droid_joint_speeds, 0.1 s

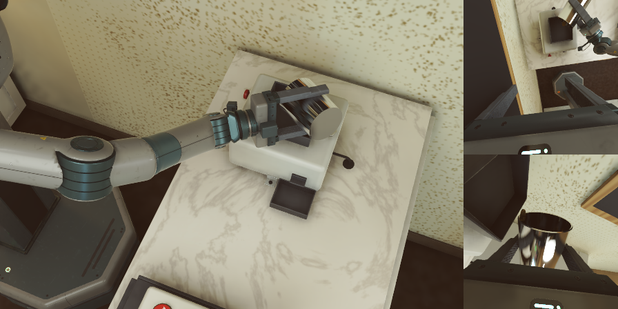R joints 87 -9 -125 61 -25 -41 -147, 842 270 252, 80 60 -3, -14 23 96, 95. L joints 141 -11 120 84 39 84 124, 562 456 519, 0 0 -100, 0 -100 0, 128. Torso joints 855. Camera 909 -481 1282, -18 47 -86, 93 36 0

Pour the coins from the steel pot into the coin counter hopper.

[0.02, -0.05, -0.13, 0.03, -0.06, -0.15, -0.21, 0.33, 0.00, 0.00, 0.00, 0.00, 0.00, 0.00, 0.00, 0.00, 0.000]
